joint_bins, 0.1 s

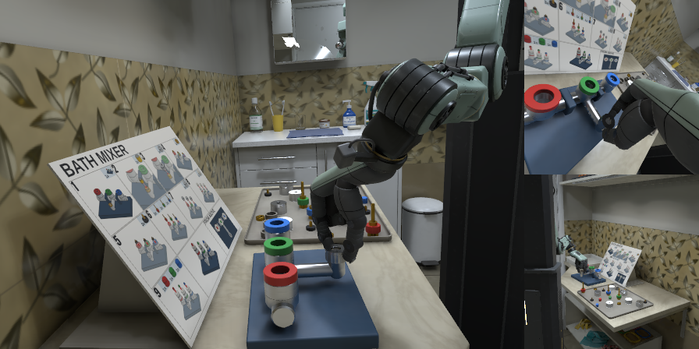R joints 0 29 64 -35 -107 108, 620 -119 84, 0 -1 -100, -40 -91 0, 13, tips 17 34 148, 20 78 149, 8 54 76, -14 52 67. Torso joints 753. Base. Camera 1104 140 337, -75 -62 -23, -63 78 -7

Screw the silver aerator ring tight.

129 130 125 130 127 130 0 122 120 130 127 136 130 128 128 128 128 128 128 128 128 128 128
